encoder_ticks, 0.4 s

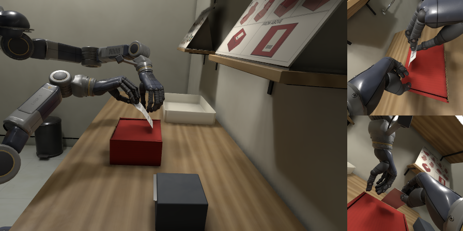R joints 5 35 -63 105 -42 -72 59, 549 29 995, 77 3 -64, 64 3 77, 0, tips 15 40 123, 21 51 125, 4 51 124, -12 49 121, -28 50 109. L joints 36 84 -77 71 96 -66 -21, 589 111 947, -6 -4 -100, -58 81 0, 21, tips 15 -29 125, 21 -64 126, 4 -65 125, -12 -66 121, -27 -68 109. Torso joints 517. Base. Camera 599 -745 1193, 11 95 -30, 99 -9 9
2110,2446,1334,3246,1573,1225,2724,0,15,40,123,21,51,125,4,51,124,-12,49,121,-28,50,109,2456,3000,1168,2861,3143,1292,1805,21,15,-29,125,21,-64,126,4,-65,125,-12,-66,121,-27,-68,109,517,0,0,2048

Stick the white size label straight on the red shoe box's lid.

2117,2422,1322,3232,1548,1247,2745,0,15,46,121,20,46,123,4,48,123,-12,49,121,-28,50,109,2456,2999,1169,2860,3144,1292,1803,20,14,-29,125,21,-64,126,4,-65,125,-12,-66,121,-28,-67,109,517,0,0,2048
